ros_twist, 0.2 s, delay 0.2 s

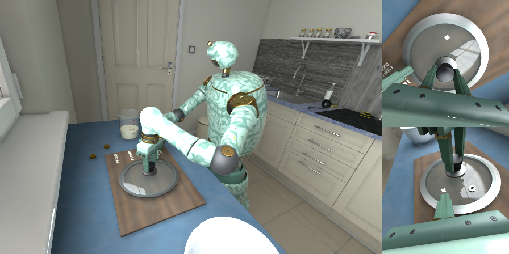R 488 214 39, -12 82 -56, 99 16 1, 0. L 514 309 66, 0 0 -100, 54 84 0, 39. Base. Camera 514 903 526, -22 -88 -42, -98 19 12

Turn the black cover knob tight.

right_twist: {linear: {x: 0.000, y: 0.000, z: 0.000}, angular: {x: 0.00, y: 0.00, z: 0.00}}
right_gripper: {position: 0.000}
left_twist: {linear: {x: 0.000, y: 0.000, z: 0.000}, angular: {x: -0.01, y: -0.01, z: -0.89}}
left_gripper: {position: 0.029}
cmd_vel: {linear: {x: 0.000, y: 0.000}, angular: {z: 0.00}}
